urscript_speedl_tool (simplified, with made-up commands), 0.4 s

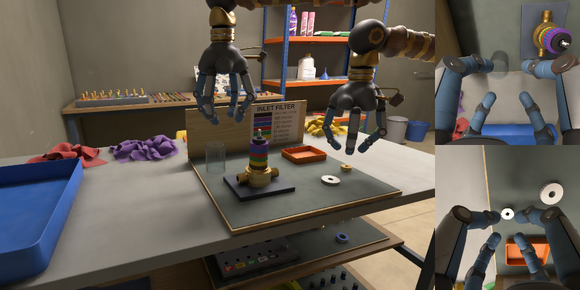R 371 238 669, 1 100 0, -89 1 45, 40, tips 0 -30 178, 30 0 179, 0 30 179, -30 0 179. L 13 141 661, 0 100 1, 88 1 -48, 70, tips 0 45 179, 45 0 179, -1 -45 179, -45 0 179. Camera 331, -1 33 95, 100 2 0

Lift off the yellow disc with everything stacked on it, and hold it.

right: speedl(in_tool([0.000, -0.001, 0.000, 0.00, 0.00, 0.00]), a=5)
right: rq_move(202)
right: set_thumb([0.000, 0.000, 0.000])
right: set_index([0.000, 0.000, 0.000])
right: set_middle([0.000, 0.000, 0.000])
right: set_ring([0.000, 0.000, 0.000])
left: speedl(in_tool([-0.043, 0.193, -0.017, 0.00, 0.00, 0.00]), a=5)
left: rq_move(163)
left: set_thumb([0.000, 0.000, 0.000])
left: set_index([0.000, 0.000, 0.000])
left: set_middle([0.000, 0.000, 0.000])
left: set_ring([0.000, 0.000, 0.000])
